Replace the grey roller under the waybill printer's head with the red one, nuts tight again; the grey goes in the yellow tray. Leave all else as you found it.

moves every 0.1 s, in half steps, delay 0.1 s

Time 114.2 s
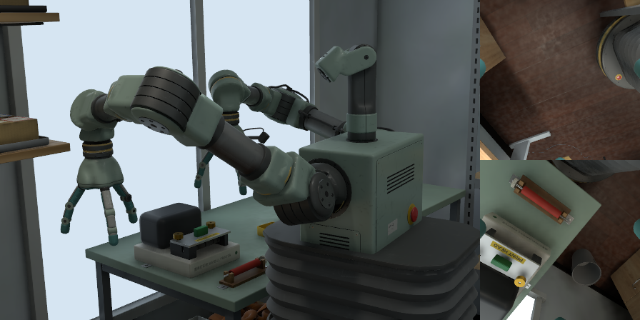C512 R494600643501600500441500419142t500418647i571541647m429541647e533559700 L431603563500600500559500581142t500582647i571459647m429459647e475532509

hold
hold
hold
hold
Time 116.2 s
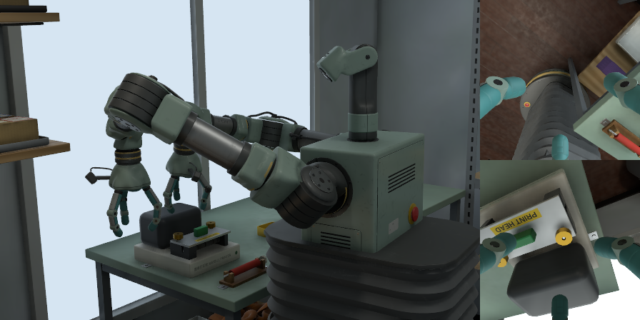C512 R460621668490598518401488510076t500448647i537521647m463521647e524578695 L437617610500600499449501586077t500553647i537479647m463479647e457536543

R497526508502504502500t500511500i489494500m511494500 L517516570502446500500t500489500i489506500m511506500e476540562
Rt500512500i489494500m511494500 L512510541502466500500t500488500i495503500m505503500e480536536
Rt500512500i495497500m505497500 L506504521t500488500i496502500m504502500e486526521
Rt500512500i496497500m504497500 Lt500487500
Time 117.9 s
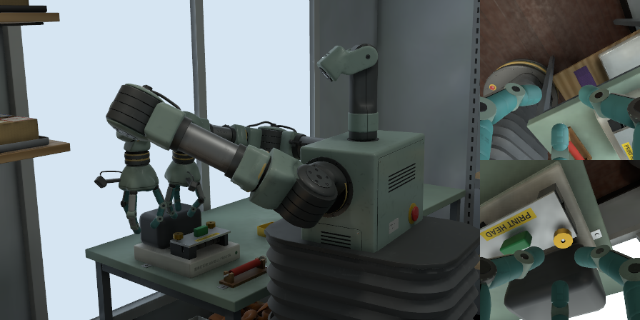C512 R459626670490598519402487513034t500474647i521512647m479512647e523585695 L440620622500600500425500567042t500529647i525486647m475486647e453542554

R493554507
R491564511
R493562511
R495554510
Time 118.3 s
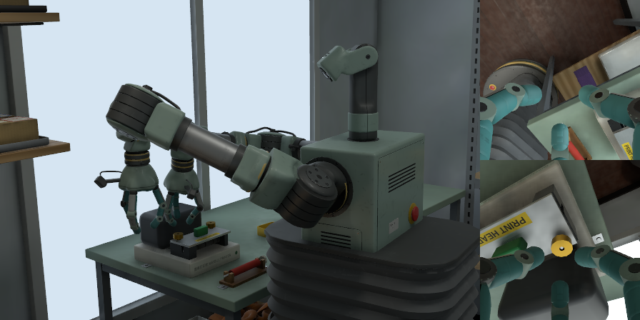C512 R457634671490598519402487513034t500474647i521512647m479512647e523592695 L440620622500600500425500567042t500529647i525486647m475486647e453542554

R497544508
R499538508
R499524506
hold
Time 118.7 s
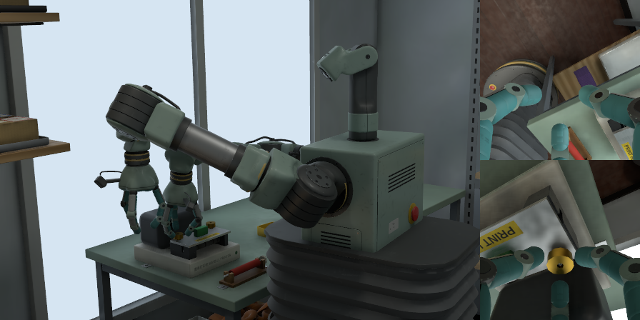C512 R457641672490598519402487513034t500474647i521512647m479512647e524597694 L440620622500600500425500567042t500529647i525486647m475486647e453542554

hold
hold
R504498498
hold
Rt500505500i496498500m504498500
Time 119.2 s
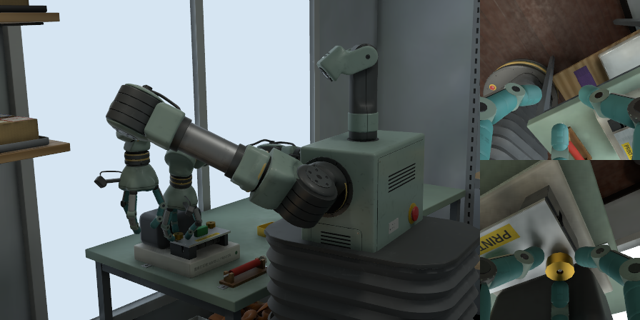C512 R456642673490598519402487513034t500474647i521512647m479512647e524597694 L440620622500600500425500567042t500529647i525486647m475486647e453542554

Ri495497500m505497500
Rt500506500
Rt500502499i498498498m503498498
R504498500500492498500t500505497i493496496m508495495
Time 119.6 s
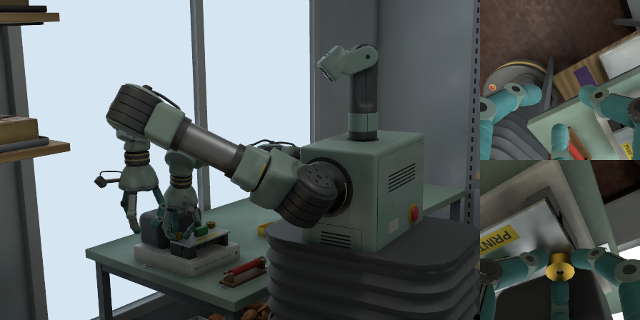C512 R456643673490598519402487513026t500480647i518510647m481511648e524597694 L440620622500600500425500567042t500529647i525486647m475486647e453542554

R502498500505454490500t500508496i489494494m513492493
R502496502508410483500t500508496
R502494500511374475500t500507497m512494494e499452506
R504494500513358473500i492494496
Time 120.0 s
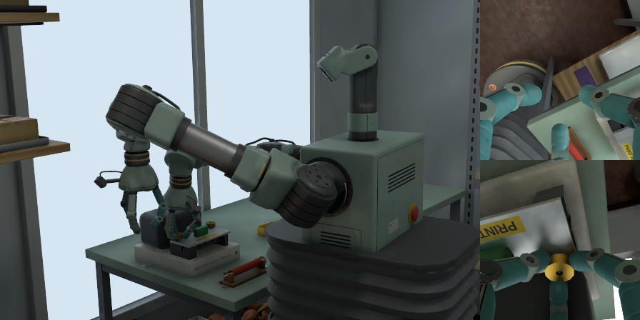C512 R456643673490598519403495476023t500481646i516510645m481509646e524594695 L440620622500600500425500567042t500529647i525486647m475486647e453542554

R502496500515352471500m513496495e500440504
R502496500515350471500
R502496500515348471500
R504496500515348471500
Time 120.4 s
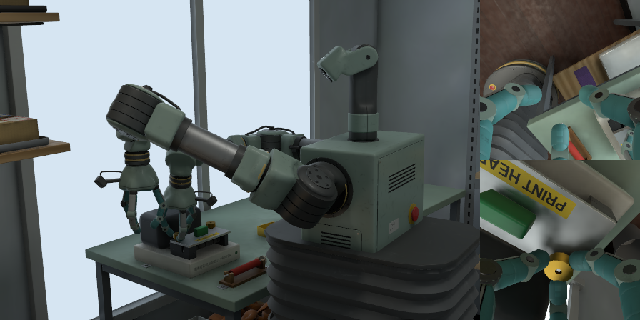C512 R456643673490598518450511414023t500480646i516509645m482508646e524585696 L440620622500600500425500567042t500529647i525486647m475486647e453542554

R504496500515348471500m511498496
R504496500515348471500
R504496500517348472500
R502498500517348472500
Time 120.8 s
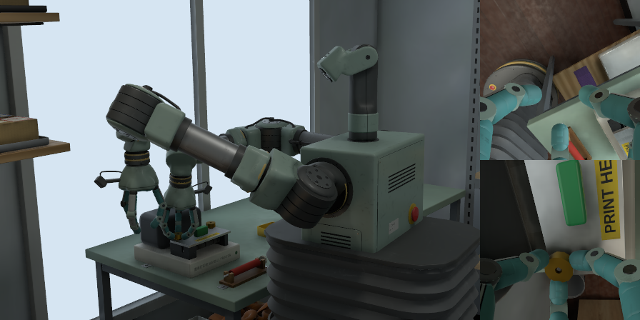C512 R456642673490598518531520407023t500480646i516510646m483508645e524579696 L440620622500600500425500567042t500529647i525486647m475486647e453542554

R502498500517348474500
R504498500515348471500t500509496i491493495m509498497
R504498500515348471500
R504498500515348471500
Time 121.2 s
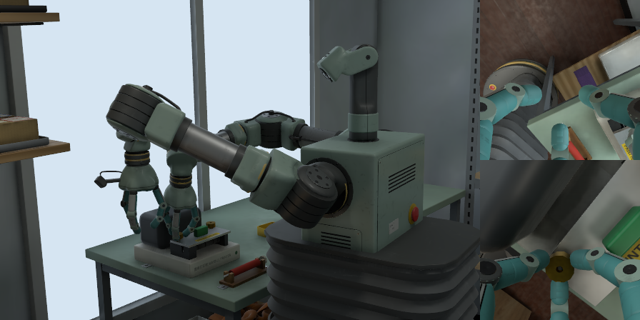C512 R456642673490598518591516462023t500480646i517510646m484509645e524574695 L440620621500600500425500567042t500529647i525486647m475486647e453542554

R502498500517348472500e495484489
R504498500517348472500i490492494m508498497
R504498500517348472500
R504498500515348471500e495490491
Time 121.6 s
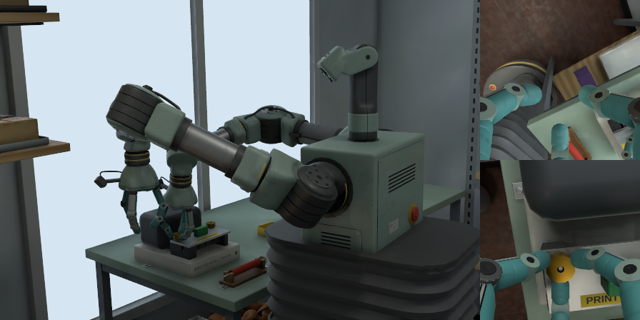C512 R456642673490598518594504533023t500481645i518510646m484510645e524571694 L440620622500600500425500567042t500529647i525486647m475486647e453542554

R502498500515348471500
R502498500515348471500
R502498500517348474500t500506497i488491493
R504498500517348474500i488490492m509495496
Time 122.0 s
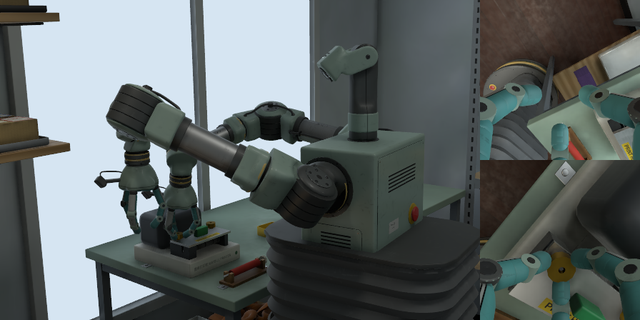C512 R456642673490598518540487591023t500482645i518510646m484511645e524568693 L440620622500600500425500567042t500529647i525486647m475486647e453542554

R504498500517348472500t500505498i489491493m509496496
R504498500517348472500
R502498500517348472500
R502498500515354473500
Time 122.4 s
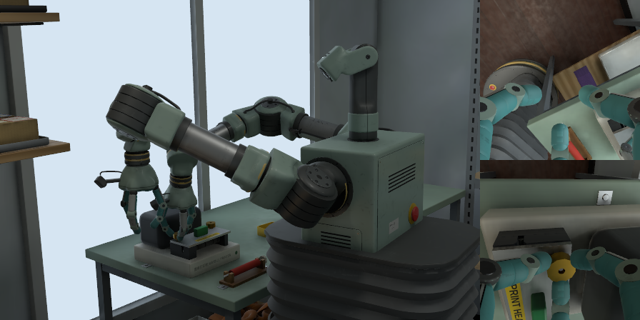C512 R456642673490598518450479584023t500482644i517510646m483511646e524564691 L440620622500600500425500567042t500529647i525486647m475486647e453542554

R502498500512392479500
Rm511496495
Rt500506498i490491494m512495494
Rt500508497i488490493m514494493
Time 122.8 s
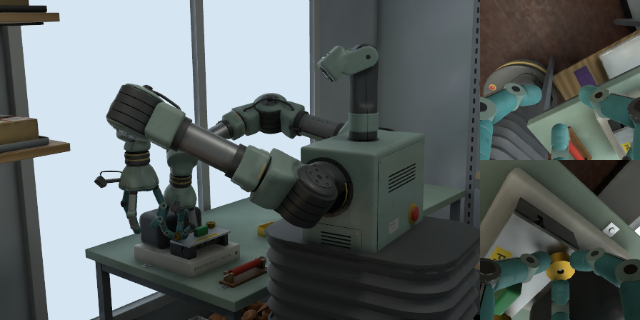C512 R456642673490598518417482552023t500482645i516510645m483511646e524563690 L440620622500600500425500567042t500529647i525486647m475486647e453542554

Rt500509496i487490492m515493492
Rt500510496i486489492m516492492
Rt500507497i489492494m512494494
Rt500502499i496497498m504498498
Rt500499500i501500500m499501500
Rt500498500i502501500m498501500
R504498500498508502500m499501500
R504492498495546510500
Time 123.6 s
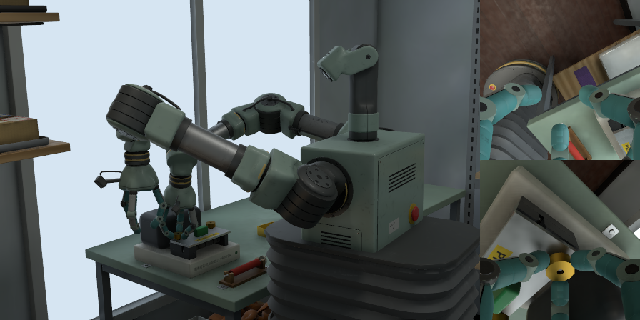C512 R456642673490598519416482550026t500480645i517510645m481511647e523563690 L440620621500600500425500567042t500529647i525486647m475486647e453542554

R506484499490592519500e501512508
R504484498487628525500 L504496500
R504488498485648529500t500501500
R504494500485654529500t500500501m499500500
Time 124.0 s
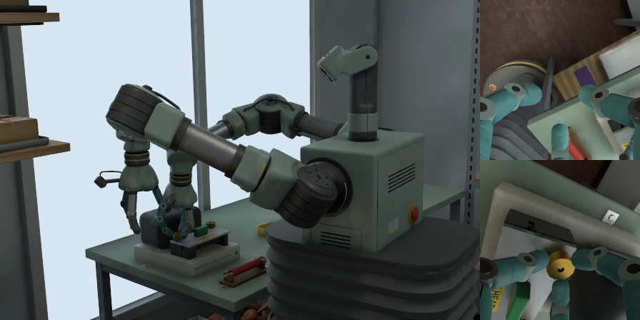C512 R456641672490598518450479584027t500479645i518511645m480512646e524564691 L440620622500600500425500567042t500529647i525486647m475486647e453542554

R504496500483656530500t500498501i502501501
R504496500485656531500t500497501
R504498500483658530500t500497501i503501501m499500500
R502498500485658531500i502501501
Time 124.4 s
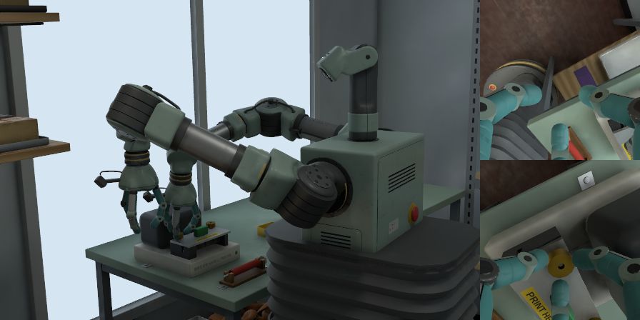C512 R456641673490598518522484596029t500478646i519511646m480512647e524566692 L440620622500600500425500567042t500529647i525486647m475486647e453542554

R502498500483658530500
R502496500485656531500e499532508
R504498500483656530500t500499500
R504496500483656528500
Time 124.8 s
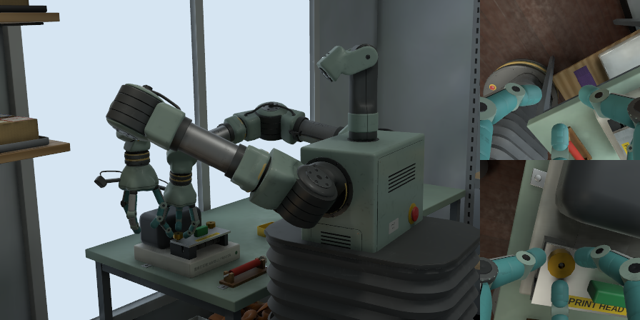C512 R456641672490598518593503538032t500476646i521512646m479512647e524571694 L440620622500600500425500567042t500529647i525486647m475486647e453542554

R504498500483658528500
R502496500485658529500
R504498500485658529500
R504498500485658531500
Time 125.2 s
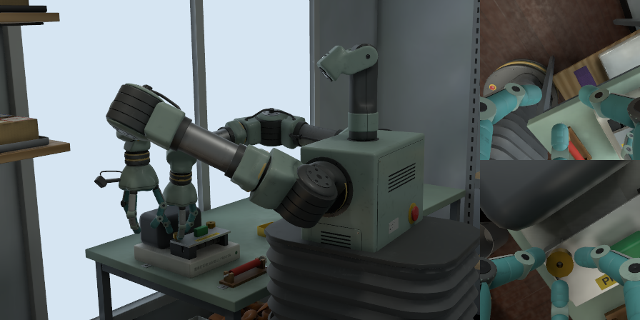C512 R456641673490598518588517455033t500476646i521512646m479512647e524575695 L440620622500600500425500567042t500529647i525486647m475486647e453542554

R504498500485656531500
R502502500485656531500
R502504502483656530500e494548499
R502508502483658530500
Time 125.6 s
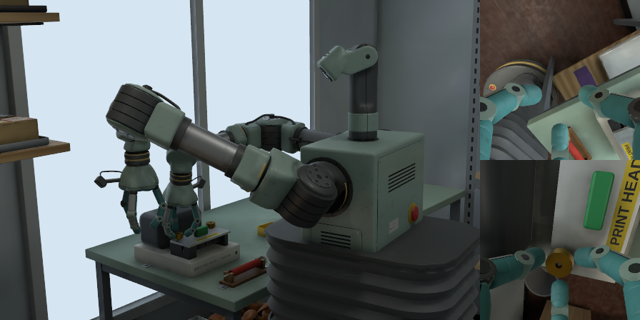C512 R456641673490598519521520404033t500476646i521512646m479512647e524580696 L440620622500600500425500567042t500529647i525486647m475486647e453542554

R502510502485650529500
R504506502488610521500
R504502500493564511500
hold
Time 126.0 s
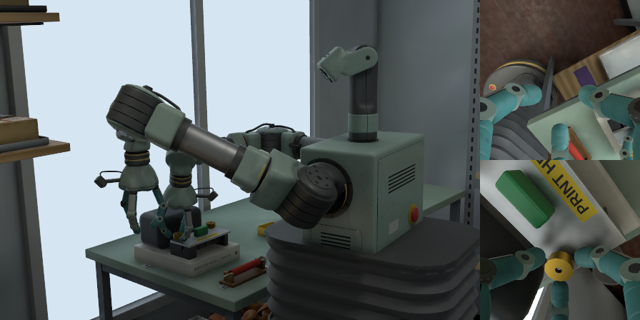C512 R456642673490598518449511415033t500476646i521512646m479512647e524586696 L440620622500600500425500567042t500529647i525486647m475486647e454542554

hold
R502498500
hold
Rt500503500i497498500m504498500
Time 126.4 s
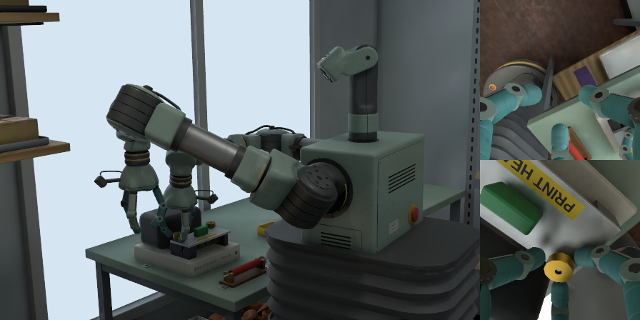C512 R456642673490598518443509419033t500476646i521512646m479512647e524587696 L440620622500600500425500567042t500529647i525486647m475486647e454542554

Rt500504500i496498500
Rt500504500i496498500m504498500
Rt500499500i499500500m501499500
Rt500503498i495497497m506497497
Rt500507497i490494495m510494495
R504498500502492500500t500510496i488493494m513493493
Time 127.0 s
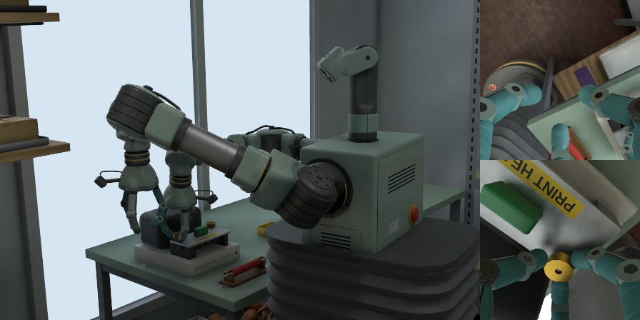C512 R456643673490598518443509419025t500479646i517510646m483510646e524587696 L440620622500600500425500567042t500529647i525486647m475486647e454542554

R504496500505454492500m512493494
R504496500510408483500m512493494
R504496500515370475500i489493494
R504496500515352473500t500509496m513493493
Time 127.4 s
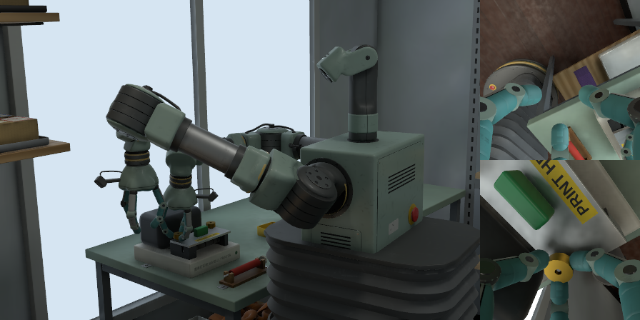C512 R456643673490598518468514406023t500480645i516510645m483509646e524585696 L440620622500600500425500567042t500529647i525486647m475486647e454542554

R502496500515346471500i489492494m514494493
R502496500515344471500t500510496
R502496500517344472500i488492494
R504496500517344472500t500511495i487492493
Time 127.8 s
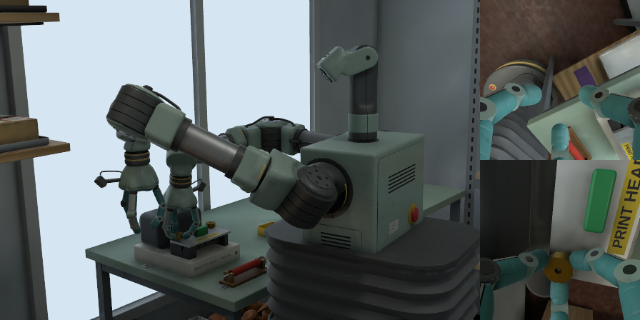C512 R456643673490598518558520421022t500479646i517510646m485509645e524578696 L440620622500600500425500567042t500529647i525486647m475486647e454542554

R504496500517342472500i486491492e495478491
R504496500517342472500
R502496500517342472500t500512495
R502498500517342472500i485490491
